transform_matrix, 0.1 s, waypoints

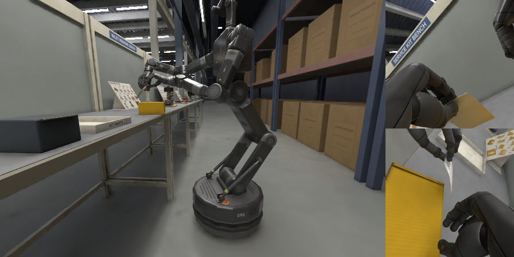R 564 -203 995, 0 0 -100, 37 93 0, 21, tips 15 29 124, 21 64 125, 4 65 125, -13 66 122, -28 67 109. L 549 -33 1010, 82 -3 -57, -57 2 -82, 0, tips 15 -42 123, 21 -54 125, 5 -55 123, -12 -53 121, -28 -53 109. Base. Camera 439 1175 938, -15 -97 -18, -99 16 -2
right matrix: -0.928 0.374 -0.002 0.564 0.374 0.928 -0.002 -0.203 0.001 -0.003 -1.000 0.995; gripper: 0.021; thumb: 0.015 0.029 0.124; index: 0.021 0.064 0.125; middle: 0.004 0.065 0.125; ring: -0.013 0.066 0.122; little: -0.028 0.067 0.109
left matrix: -0.039 -0.573 0.819 0.549 -0.999 0.021 -0.033 -0.033 0.001 -0.819 -0.574 1.010; gripper: 0.000; thumb: 0.015 -0.042 0.123; index: 0.021 -0.054 0.125; middle: 0.005 -0.055 0.123; ring: -0.012 -0.053 0.121; little: -0.028 -0.053 0.109
base: 0.000 0.000 0.000

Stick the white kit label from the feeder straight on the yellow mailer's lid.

right matrix: -0.933 0.360 -0.002 0.565 0.360 0.933 -0.001 -0.202 0.001 -0.001 -1.000 0.995; gripper: 0.020; little: -0.027 0.067 0.109
left matrix: -0.044 -0.577 0.816 0.550 -0.999 0.027 -0.034 -0.032 -0.002 -0.817 -0.577 1.009; thumb: 0.016 -0.048 0.121; index: 0.020 -0.048 0.123; middle: 0.005 -0.053 0.122; ring: -0.013 -0.054 0.121
base: -0.030 -0.074 -0.001
